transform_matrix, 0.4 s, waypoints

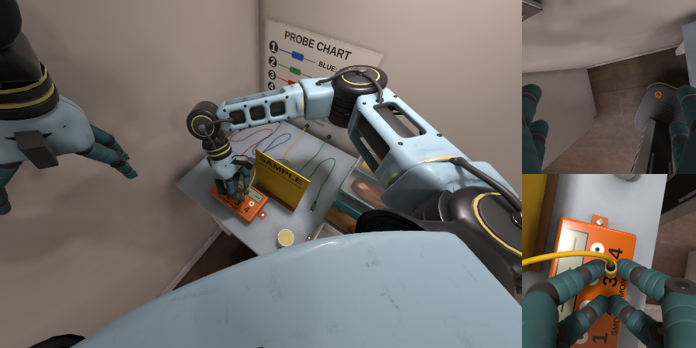R 334 -33 89, -42 -11 -90, -67 70 23, 6, tips 18 -9 131, 19 13 131, -19 5 130, -19 -6 130. L 325 192 335, 6 42 -90, 30 -87 -39, 112, tips 19 66 131, 19 -66 131, -19 -66 131, -19 66 131. Base. Head -20 60. Camera 116 -23 553, 47 -17 -86, -34 -94 0
right matrix: -0.611 -0.672 -0.419 0.334 -0.702 0.704 -0.106 -0.033 0.366 0.229 -0.902 0.089; gripper: 0.006; thumb: 0.018 -0.009 0.131; index: 0.019 0.013 0.131; middle: -0.019 0.005 0.130; ring: -0.019 -0.006 0.130
left matrix: 0.951 0.303 0.065 0.325 0.249 -0.872 0.422 0.192 0.184 -0.385 -0.904 0.335; gripper: 0.112; thumb: 0.019 0.066 0.131; index: 0.019 -0.066 0.131; middle: -0.019 -0.066 0.131; ring: -0.019 0.066 0.131
base: 0.000 0.000 0.000
head: -0.351 1.043

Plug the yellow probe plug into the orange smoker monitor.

right matrix: -0.699 -0.558 -0.448 0.319 -0.504 0.828 -0.245 -0.058 0.508 0.055 -0.860 0.079; gripper: 0.000; thumb: 0.018 0.001 0.126; index: 0.019 -0.006 0.122; middle: -0.019 -0.009 0.123; ring: -0.019 0.007 0.123
left matrix: 0.951 0.303 0.065 0.325 0.249 -0.871 0.423 0.191 0.185 -0.386 -0.904 0.335
